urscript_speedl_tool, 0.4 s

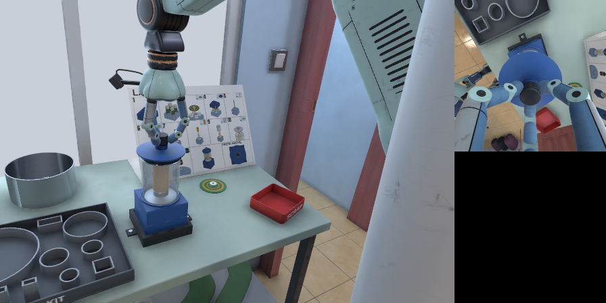R -119 261 625, 0 100 0, 37 0 93, 23, tips 0 -20 146, 17 10 146, -17 10 146. Camera 503, 4 41 91, 99 -10 0

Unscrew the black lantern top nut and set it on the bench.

speedl(in_tool([0.000, 0.000, -0.002, 0.01, -0.01, -2.26]), a=5)
rq_move(240)
set_thumb([0.000, 0.000, 0.000])
set_index([0.000, 0.000, 0.000])
set_middle([0.000, 0.000, 0.000])
